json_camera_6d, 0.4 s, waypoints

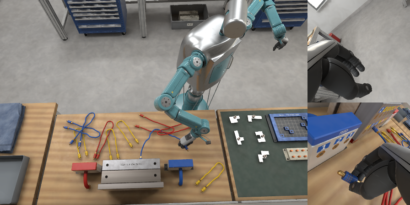R 210 287 1255, 7 55 83, -96 25 -9, 10, tips 13 34 124, 21 59 125, 6 59 126. L 948 -416 1459, 1 46 89, -93 32 -15, 28, tips 15 -25 125, 21 -69 125, 4 -68 125. Base. Camera 1354, -2 -46 -89
{"right": {"position": [0.210, 0.287, 1.255], "rotation": [0.259, 0.793, -0.551, -0.963, 0.254, -0.087], "gripper": 0.010, "thumb": [0.013, 0.034, 0.124], "index": [0.021, 0.059, 0.125], "middle": [0.006, 0.059, 0.126]}, "left": {"position": [0.948, -0.416, 1.459], "rotation": [0.359, 0.828, -0.431, -0.933, 0.324, -0.154], "gripper": 0.028, "thumb": [0.015, -0.025, 0.125], "index": [0.021, -0.069, 0.125], "middle": [0.004, -0.068, 0.125]}, "base": [0.000, 0.000, 0.000]}

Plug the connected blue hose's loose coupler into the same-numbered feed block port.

{"right": {"position": [0.210, 0.301, 1.274], "rotation": [0.024, 0.827, -0.562, -0.998, 0.048, 0.028], "gripper": 0.000, "thumb": [0.020, 0.072, 0.104], "index": [0.020, 0.033, 0.112], "middle": [0.005, 0.045, 0.119]}, "left": {"position": [0.949, -0.416, 1.459], "rotation": [0.359, 0.828, -0.431, -0.933, 0.324, -0.154], "gripper": 0.028, "thumb": [0.015, -0.026, 0.125], "index": [0.022, -0.068, 0.125], "middle": [0.004, -0.068, 0.126]}, "base": [0.000, 0.000, 0.000]}
